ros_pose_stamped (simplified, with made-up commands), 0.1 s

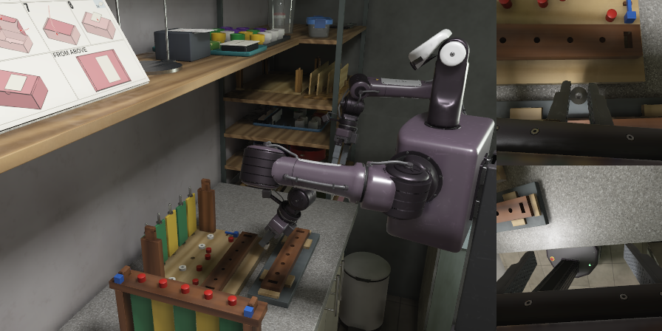R 440 -345 232, 5 29 -95, 11 -95 -29, 110. L 498 72 93, 54 6 -84, 12 -99 0, 20. Base. Camera -130 1121 828, 51 -78 -37, -84 -55 0
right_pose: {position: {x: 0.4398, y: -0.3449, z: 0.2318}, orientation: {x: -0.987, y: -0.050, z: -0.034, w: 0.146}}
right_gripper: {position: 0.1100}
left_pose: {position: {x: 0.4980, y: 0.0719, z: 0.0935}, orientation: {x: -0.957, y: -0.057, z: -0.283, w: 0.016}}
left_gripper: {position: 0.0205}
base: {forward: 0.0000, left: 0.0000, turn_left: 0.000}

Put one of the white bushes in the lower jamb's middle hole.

right_pose: {position: {x: 0.4398, y: -0.3446, z: 0.2318}, orientation: {x: -0.987, y: -0.050, z: -0.034, w: 0.146}}
left_pose: {position: {x: 0.4580, y: 0.0465, z: 0.0948}, orientation: {x: -0.958, y: -0.049, z: -0.283, w: 0.014}}
left_gripper: {position: 0.0003}
